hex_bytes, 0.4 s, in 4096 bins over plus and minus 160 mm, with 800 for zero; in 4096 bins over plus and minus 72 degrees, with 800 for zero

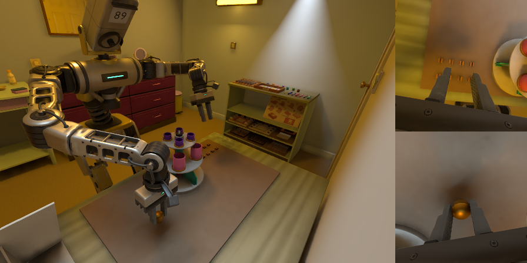R -88 483 389, 0 100 0, -65 0 -76, 29. L 65 355 835, 29 91 -31, -72 0 -69, 35. Base. Camera 547, 3 46 89, 100 -6 0

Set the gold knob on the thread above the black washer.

78172D3E48017F876FC6A800800800800800800AFA800800800
